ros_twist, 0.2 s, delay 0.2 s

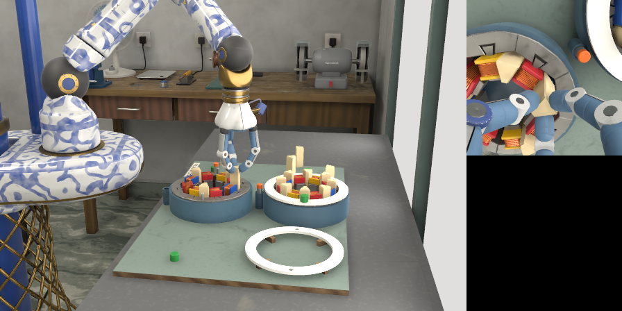R 465 -167 114, -1 0 -100, 30 -95 0, 11, tips 0 -13 146, 12 7 146, -12 7 146. Base. Camera 421 -1359 528, 3 95 -31, 100 -4 -1

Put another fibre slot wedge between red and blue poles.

twist: {linear: {x: 0.001, y: -0.001, z: -0.022}, angular: {x: 0.00, y: 0.00, z: 0.00}}
gripper: {position: 0.000}
thumb: {thumb_x: 0.000, thumb_y: 0.000, thumb_z: 0.000}
index: {index_x: 0.000, index_y: 0.000, index_z: 0.000}
middle: {middle_x: 0.000, middle_y: 0.000, middle_z: 0.000}
cmd_vel: {linear: {x: 0.000, y: 0.000}, angular: {z: 0.00}}
